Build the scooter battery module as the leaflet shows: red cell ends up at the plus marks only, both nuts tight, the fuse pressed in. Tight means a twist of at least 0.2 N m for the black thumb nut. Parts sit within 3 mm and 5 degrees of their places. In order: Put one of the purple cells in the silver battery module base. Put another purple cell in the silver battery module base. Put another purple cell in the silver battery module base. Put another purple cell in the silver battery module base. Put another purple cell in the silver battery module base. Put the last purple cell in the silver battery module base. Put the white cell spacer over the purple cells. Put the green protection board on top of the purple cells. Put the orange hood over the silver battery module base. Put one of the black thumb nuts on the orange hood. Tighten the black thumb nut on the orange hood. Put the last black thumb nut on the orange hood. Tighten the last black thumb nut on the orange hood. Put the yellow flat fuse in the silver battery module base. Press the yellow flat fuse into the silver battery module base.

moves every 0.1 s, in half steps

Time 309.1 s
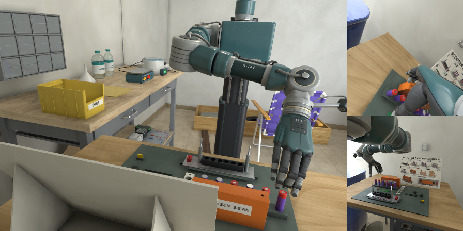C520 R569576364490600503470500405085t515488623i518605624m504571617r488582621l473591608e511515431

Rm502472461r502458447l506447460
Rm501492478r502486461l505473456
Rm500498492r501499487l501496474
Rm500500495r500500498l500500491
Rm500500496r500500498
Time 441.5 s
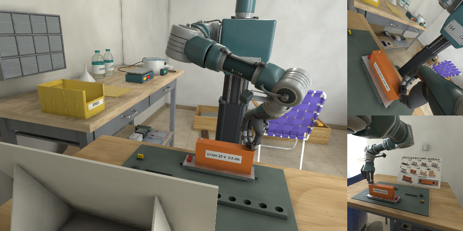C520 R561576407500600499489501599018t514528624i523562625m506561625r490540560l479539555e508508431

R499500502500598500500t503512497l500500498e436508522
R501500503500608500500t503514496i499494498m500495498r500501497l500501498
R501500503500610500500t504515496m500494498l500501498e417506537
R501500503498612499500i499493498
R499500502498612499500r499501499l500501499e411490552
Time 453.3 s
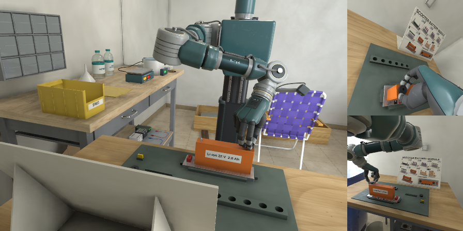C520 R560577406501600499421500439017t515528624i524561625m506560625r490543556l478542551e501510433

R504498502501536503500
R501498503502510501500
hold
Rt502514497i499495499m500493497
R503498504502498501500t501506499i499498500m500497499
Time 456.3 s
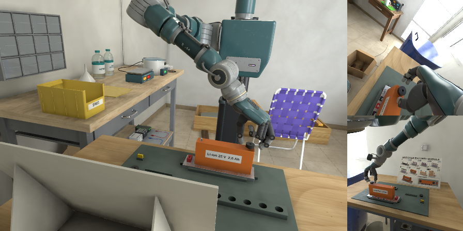C520 R561575406500600499592500462042t515518624i524575626m506575625r490540566l479539560e477486450

R504498502500456500500
R506500501500444500500
R506500501499424502500
R504500502500406500500e536560467
R504500502502394501500
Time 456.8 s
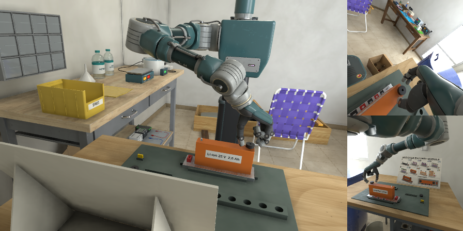C520 R561575406500600499599500515042t515518624i524575626m506575625r490540566l479539560e477506447

R504500502502388501500e576524447
R503500504499388502500
R503500504499388502500e590502450
R501502503499386502500
R500500500498386504500e591492460
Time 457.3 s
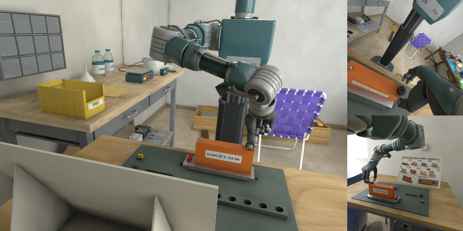C520 R561575407502600500542500591042t515518624i524575626m506575625r490540566l479539560e498509435

R502500501498386504500
R500500500498400504500e566484478
R500506500500440504500
R500508500
hold
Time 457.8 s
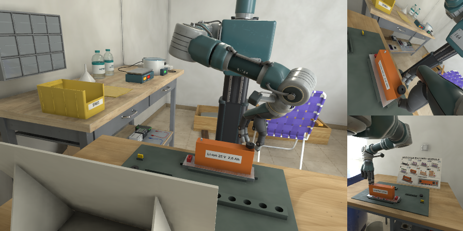C520 R561576407501600501466500594042t515518624i524575626m506575625r490540566l479539560e511508430

R500502500
hold
hold
Rt500504500i500495500m500496500
Rt500505500i500494500m500495500
Ri500494500m500495500
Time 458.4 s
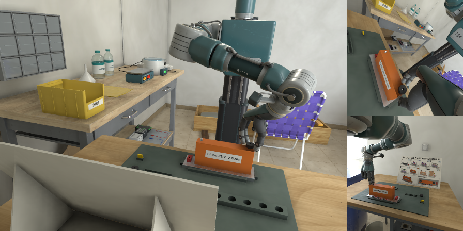C520 R561577407500600500467500594035t515521624i524571626m506572625r490540566l479539560e511508430

Rt500504500i500494500m500495500
Rt500504500i500494500m500495500
Ri500494500m500495500
Rt500504500i500493500m500495500
Rt500504500i500498500m500495500
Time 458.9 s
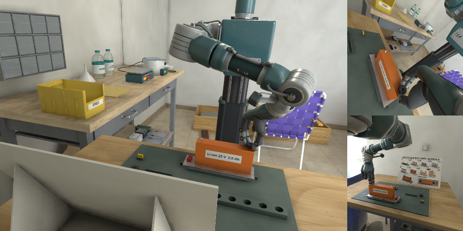C520 R561577407500600500467500594022t515527624i525563626m506564626r490540566l479539560e511508430

Rt500504500m500494500
Rt500499500m500494500
Rt500502500i499496499m500499500
Rt501508498i499493498m500497498r500500499l500500499
Rt501514497i498491498m500495497r500500497l500500497
Rl501500497
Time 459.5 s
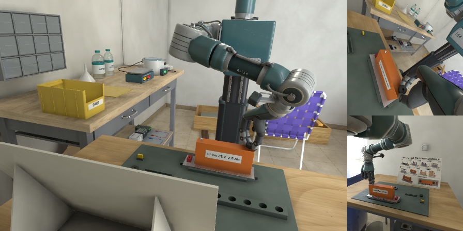C520 R561577407500600500467500594018t515528624i524562626m507560625r490540565l479539558e511508430

Ri498491497r500500497
R502500501500506500500t501513496m499494497r500500497l501501497
R501500503500528500500
R499498502500554500500r500500497l500500498
R499498502500582500500t502514496r500500497l500500498e451510515
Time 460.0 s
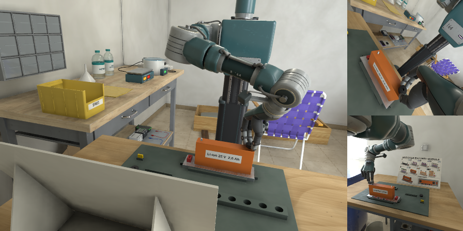C520 R560577407500600500493500600017t513528624i524561626m506560625r490540560l479540554e508509431

R501500503500600500500t504515496l500500498
R501498503498608499500t504516495i499490497m500494497r500501498l500501498e420504532
R501498503498610499500
R501498503500610500500l500501499e415496545
R501500503500610500500t505516496r499501499l500501499
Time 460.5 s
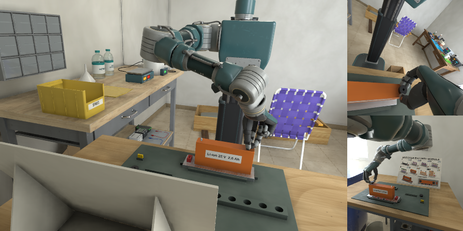C520 R561577406499600500578501563017t512529624i525561626m506560625r490541557l479541552e488510439

R501500503498610499500e422480553
R501498503498608499500
R501498503498598499500t506516496r500501499e454446539
R502500501498588499500e482420522
R501500503498572499500
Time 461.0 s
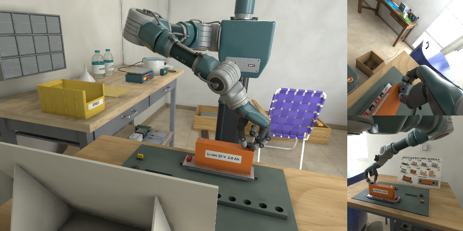C520 R560577406499600500598501480017t514529624i525561626m506560625r490542556l478541551e475498449

R501500503498554499500e518418500
R501500503500540500500
R501500503499536502500e541426490
R503500504499534502500e533446493
R503500506500534500500
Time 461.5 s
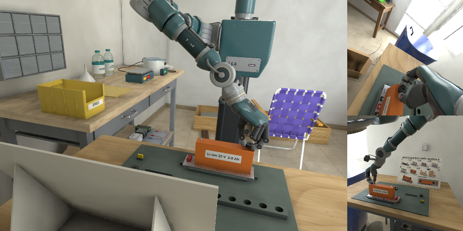C520 R560577406499600499586500450017t515529624i525561626m506560625r490542556l478541551e482479449

R503500506503540499500e466554509
R504502505500560500500e449604511
R503502504499580502500
R502500501497596501500
R504500502500604500500i497489496r500501500e531558467
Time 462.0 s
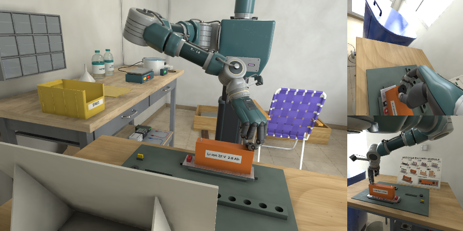C520 R560577406500600500536500407016t515529624i525562626m506560625r490542556l478541551e475498449

R504500502500610500500
R504500502499612502500e573540444
R502500501499612502500e583540447
R502500501499610502500e590528450
R504500502501610503500e583528458
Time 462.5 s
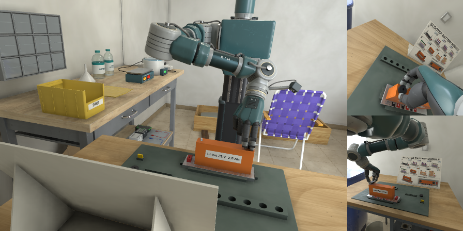C520 R560577406501600499450500413017t514529624i525561626m506560624r490543556l478541551e493508437

R503500504501610503500e585508464
R503500504501580503500e561486476
R503500504501538503500
hold
hold
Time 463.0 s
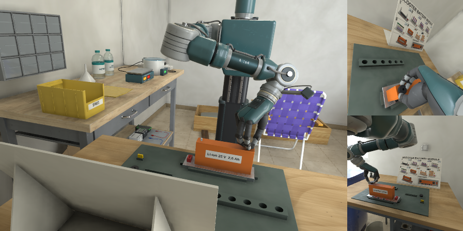C520 R560577406500600499412499453017t515529624i525561626m506560624r490543556l478541551e505507432

Rm500495499
hold
hold
Re496522503
Re493540505
R502500501t503512496i498492497m500496498e490542506
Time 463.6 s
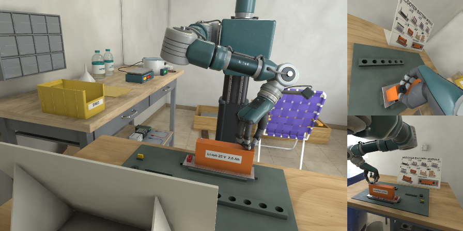C520 R560577406499600500412499453017t515529624i525562626m506560625r490543556l478541551e504511432

R504496502500498500500t501504499i499497499m500499499e493532505
R504494502500494500500t500499500i500501500m500501500e493522505
R502492501500482500500t500499500i500501500m500501500e488502505
R502490501500466500500t500498500i500501500m500502500e478484507
R502494501500440500500t500498500i500502500m500502500e459464512
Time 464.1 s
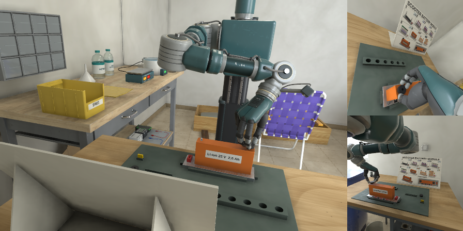C520 R560576406499600500419500441021t515527624i525564626m506562626r490543556l478541551e501514434

R502498501500416500500t500495500i500506500m500507500r500499501l500499501
R502500501500400500500t500490500i499511500m500514500r500498504l501498503
R502500501500392500500t500493500r500499503l500498505e417464544
R502500501500388500500m500507500r500499507
R504498502501386498500m500501500l500500502e418466560
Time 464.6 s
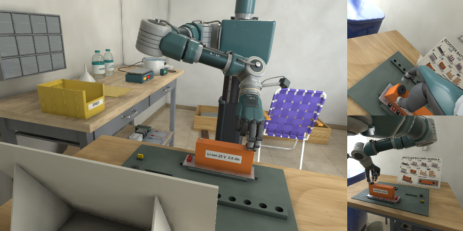C520 R560576406499600500493500400042t515519624i524575626m506576626r490541561l478539555e483505442

R504498502501388498500l501500502e431458556
R504500502501394498500r500500502
R504498502501414498500r500500502l500500502
R503500499501436498500l500500502
R503498499501448498500e511448501
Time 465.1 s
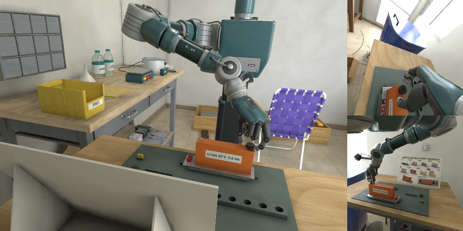C520 R560575406499600500570501429042t515518624i524575626m506576626r490541566l479539558e474494451

R502500501501450498500
R503498499500452500500l500500501e511470497
R503498499498452499500
R504500500500452500500
R502500501500452500500
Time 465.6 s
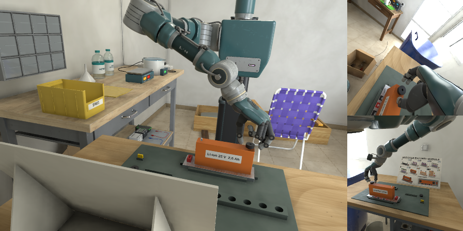C520 R561575406499600499594500465042t515518624i524575626m506576626r490541566l478539560e475491450

R503500504500450500500
R504500505500436500500
R505500503500418500500e522562476
R504500502500404500500
R504500502500394500500e561538453
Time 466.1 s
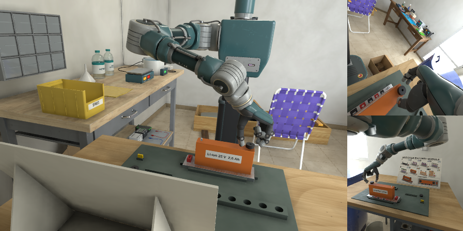C520 R561575406500600499596500527042t515518624i524575626m506576626r490541566l478539560e478507446

R504500502502388501500
R504500502501386503500e591510444
R504500502499386502500
R501500503499386502500e591496458
R501500503498388504500
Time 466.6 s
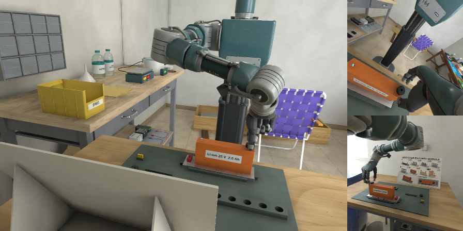C520 R561575407502600500528500596042t515518624i524575626m506576626r490541566l478539560e499510434

R500500500498388504500e581480471
R500502500500406504500
R500506500498448504500
R500510500498484504500
hold
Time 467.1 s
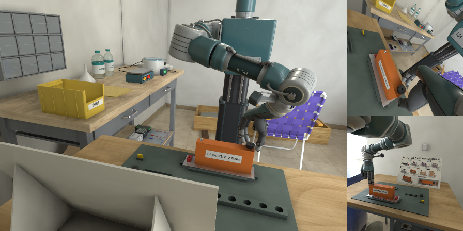C520 R561576407501600500466500594042t515518624i524575626m506576626r490541566l478539560e511508430

hold
R501500503
R501500503
Rt500505500i500493500m500495500
hold
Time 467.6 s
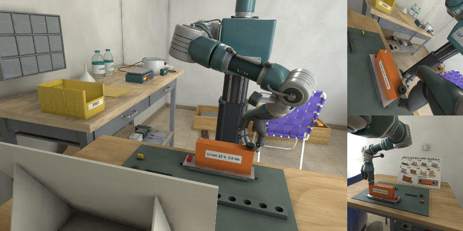C520 R561577407500600500466500594040t515519624i524574626m506575626r490541566l478539560e511508430

Rt500505500i500493500m500495500
Rt500504500i500493500m500495500
Rt500504500i500493500m501495500
Rt500504500i500493500m501494500
Rt500505500i500493499m500494500
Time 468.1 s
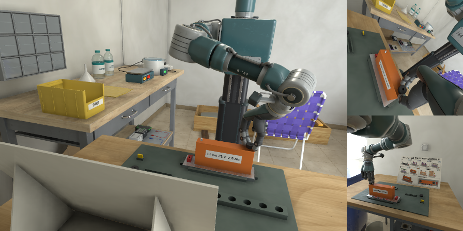C520 R561577407500600500466500594023t515526624i524563626m507566626r490541566l478539560e511508430

Rt500505500i500498499m500494500
Rt500500499m500494500
Rt500500499m500494499
Rt500504499i499496499m500498499
Rt501511498i499493498m499497498r500500498l501500499
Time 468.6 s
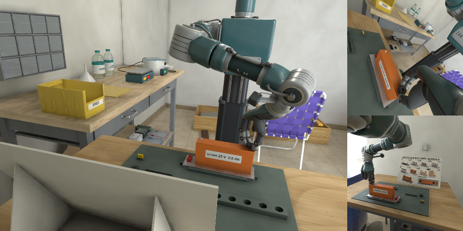C520 R561577407500600500466500594019t515527624i524562626m507560626r490541566l478539560e511508430

Rt501517496i498491498m499495497r500500497l501500497
R502500501500510500500t501513497i498493498
R499500502500532500500i498492498r500500497l501500497
R498500504500560500500t502513497r500500497l501500497
R501500503500586500500e448510517
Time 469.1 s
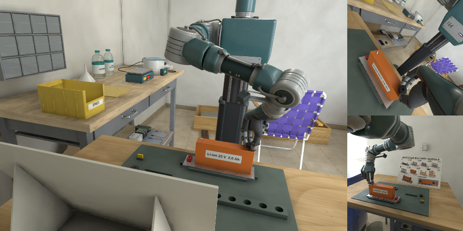C520 R561577407500600500496500600017t513528624i524561626m506560625r490540561l480539555e507510431

R501500503500602500500t503515496i499492497m500494497r500500497l500500498
R501500503500610500500t504517495i499491497m500493497l500500498e418506535
R501500503500612500500r500500497
R499500502498612499500l500501498e410498550
R499500502498610499500r499501498
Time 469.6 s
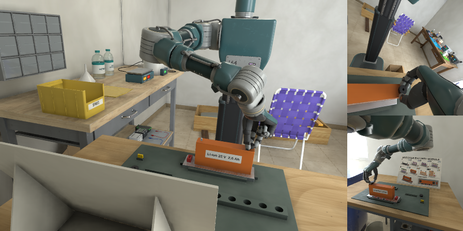C520 R561577406499600499581501559017t513529624i524561626m506560625r491540558l479540552e487511440

R498500504498610499500e421480555
R501500503499604497500
R501500503499594497500t505517496r500501499l500501499
R501500503500584500500e481424519
R501500503499570502500
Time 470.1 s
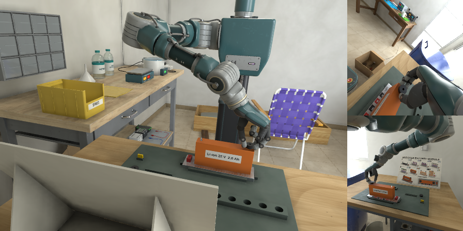C520 R560577406499600500598501479016t514530624i525562626m506560625r490542556l478541551e474500450

R503500504499556502500t506516496i498490497r500502499l500501500
R502500505498548499500
R502500505500544500500e512460499
R503502506500542500500
R503502506500552500500
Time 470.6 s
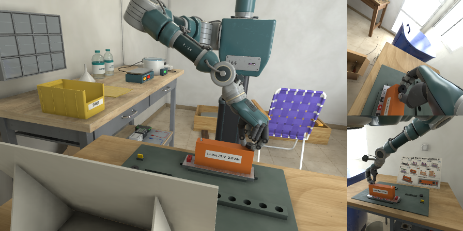C520 R560577406500600500580500440017t515529625i525562626m506560625r490543556l478542551e476487450

R504502505499564502500
R503502504499574502500
R503502504499586502500
R504502502497600501500e531558467
R504502502497608501500e558544451
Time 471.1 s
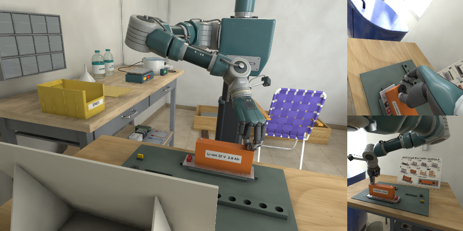C520 R560577406500600500517500401016t515529625i525562626m506560625r490543556l478542551e476503448

R504500502497610501500
R504500502499610502500e583540447
R504500500499612502500
R504502500499612502500e589526457
R504502502501610503500e590486459
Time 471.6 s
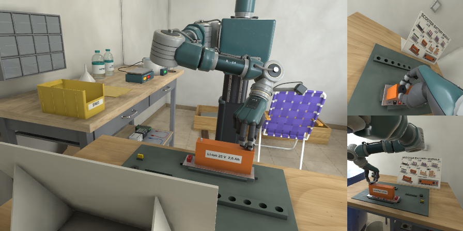C520 R560577406501600500427501432016t515529625i525561626m506559625r490543556l478542551e496512436

R504500502501578503500e565466471
R504500502500536504500
R502500501499510502500
hold
hold
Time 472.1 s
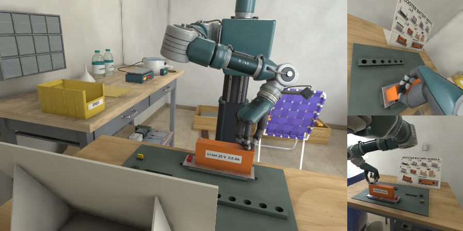C520 R560577406500600500412500453016t515529625i525561626m506559625r490543556l478542551e505508432

Re502512501
Rt504517495i497489496m500494498e495532504
Re492542507
R504498502500498500500t502509498i499494498m500497499e492538507
R504496502500496500500t500501500i501500500m500500499e494528506
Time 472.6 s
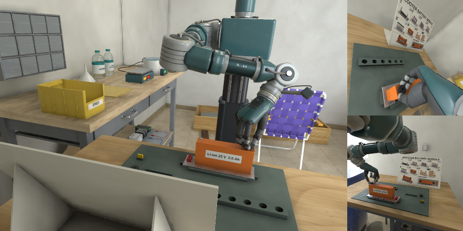C520 R560577406500600500412500452017t515529625i524562626m506560625r490543556l478542551e503515433

R504494502500488500500t500499500i501501500m500501500
R504492500499474502500t500498500i500501500m500502500
R503492499499452502500t500498500i500502500m500502500
R502496501500428500500t500497500i500502500m500502500
R502498501500408500500t500493499i499509499m500509499r500498504l501498502e431456527
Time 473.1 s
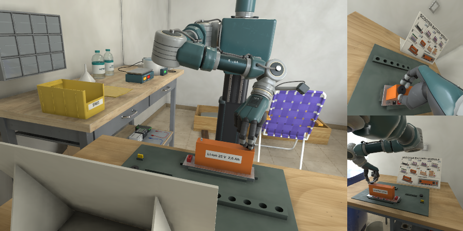C520 R560576406499600500439500421024t515525625i525565626m506563625r490543556l478542551e497513435

R502498501500394500500t500491499i499511499m500515499r500499503l501498503
R502498501500388500500t500494500r500498507l501498506e414456547
R503500504501388498500m500505500r500500504
R504500502501390498500i500501500m500500501r500500504e427464556
R504500502501390498500r500500502l500500502
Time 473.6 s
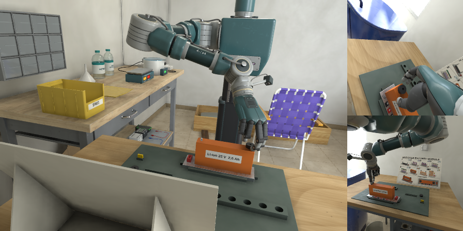C520 R560576406499600500523500403043t515518625i524576625m506576625r490541563l479539557e477502447

R502500501501402498500r500500502l500500502
R503498499501426498500
R503498499501444498500r500499501l500500501e507446504
R504500500501450498500r500499501
R502498501500452500500
